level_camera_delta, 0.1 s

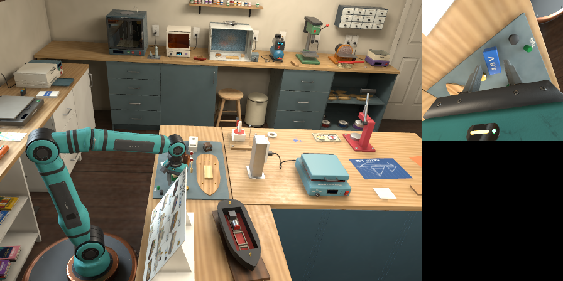R -112 1063 1365, 0 100 0, -94 0 35, 48. Base. Camera 1127, 3 51 86, 100 -6 0

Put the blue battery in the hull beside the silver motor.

R500522501 B500500500
